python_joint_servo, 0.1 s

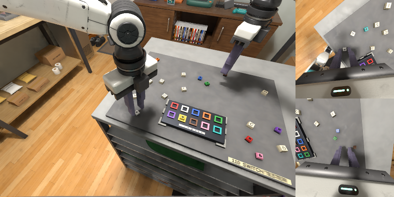R joints 104 43 -100 75 101 -92 -17, 549 -300 83, -1 1 -100, 74 -68 -2, 25. L joints 119 16 -115 106 113 -68 122, 390 38 50, 0 0 -100, 68 -74 0, 26. Torso joints 350. Base. Head 0 52. Camera 145 0 412, 62 0 -79, 0 -100 0
right.servo_j([1.809, 0.754, -1.746, 1.301, 1.756, -1.610, -0.293])
right.gripper.move(0.025)
left.servo_j([2.069, 0.286, -2.007, 1.858, 1.977, -1.193, 2.129])
left.gripper.move(0.026)
torso.move(0.350)
base.move(0.000, 0.000, 0.000)
head.move(0.000, 0.906)

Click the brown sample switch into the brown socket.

right.servo_j([1.769, 0.707, -1.738, 1.124, 1.725, -1.603, -0.604])
